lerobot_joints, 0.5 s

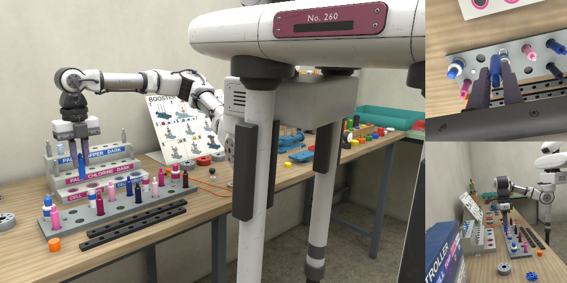R joints 24 108 -81 105 -70 94 -90, 639 247 998, -1 0 -100, -11 -99 0, 17. Torso joints 589. Base. Camera -190 576 1292, 67 -69 -28, -72 -69 0
{"j1.pos": 23.7, "j2.pos": 107.8, "j3.pos": -80.6, "j4.pos": 104.8, "j5.pos": -69.8, "j6.pos": 94.2, "j7.pos": -90.1, "grip.pos": 15, "t1.pos": 588.6, "forward.pos": 0.0, "left.pos": 0.0, "turn_left.pos": 0.0}

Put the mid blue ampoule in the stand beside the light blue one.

{"j1.pos": 27.4, "j2.pos": 106.9, "j3.pos": -81.2, "j4.pos": 89.3, "j5.pos": -72.7, "j6.pos": 98.9, "j7.pos": -108.9, "grip.pos": 12, "t1.pos": 588.6, "forward.pos": -0.2, "left.pos": 0.1, "turn_left.pos": 0.0}
